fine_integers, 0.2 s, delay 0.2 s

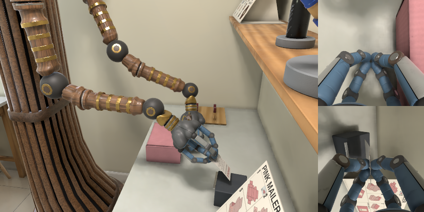R 770 -301 932, 81 -11 -57, 31 -76 58, 8, tips 0 -15 175, 12 0 174, 0 13 174, -13 0 174. L 688 -34 791, 13 -47 -87, -74 -63 23, 7, tips 0 13 179, 13 0 179, 0 -13 179, -13 0 179. Base. Camera 735 -1123 1490, -18 90 -40, 98 19 -2
77046,-30143,93249,23449,7871,11506,835,0,-1511,17524,1210,-44,17425,-18,1284,17431,-1300,-46,17375,68753,-3388,79071,24912,-10697,4382,690,0,1305,17912,1346,10,17888,12,-1345,17891,-1301,20,17897,0,0,0

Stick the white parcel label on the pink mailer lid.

73908,-27623,93276,23401,8132,11690,1232,0,-1709,17643,1425,-44,17549,-19,1499,17558,-1514,-47,17595,68710,-3369,79079,24909,-10696,4389,590,0,1229,17842,1294,27,17866,2,-1313,17876,-1288,56,17891,2,-1,0
